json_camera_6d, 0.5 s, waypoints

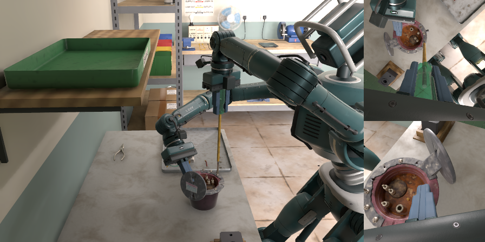R 30 193 1083, 40 87 -28, -77 16 -61, 0. L 120 -37 1029, 1 92 40, 84 -22 49, 23. Base. Camera 703, -1 -92 -39
{"right": {"position": [0.030, 0.193, 1.083], "rotation": [0.489, -0.465, -0.738, -0.774, 0.159, -0.613], "gripper": 0.000}, "left": {"position": [0.120, -0.037, 1.029], "rotation": [-0.540, -0.335, 0.772, 0.841, -0.224, 0.492], "gripper": 0.023}, "base": [0.000, 0.000, 0.000]}

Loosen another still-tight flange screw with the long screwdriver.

{"right": {"position": [0.029, 0.198, 1.086], "rotation": [0.487, -0.457, -0.744, -0.775, 0.167, -0.610], "gripper": 0.000}, "left": {"position": [0.119, -0.039, 1.028], "rotation": [-0.574, -0.322, 0.753, 0.819, -0.241, 0.521], "gripper": 0.000}, "base": [0.000, 0.000, 0.000]}
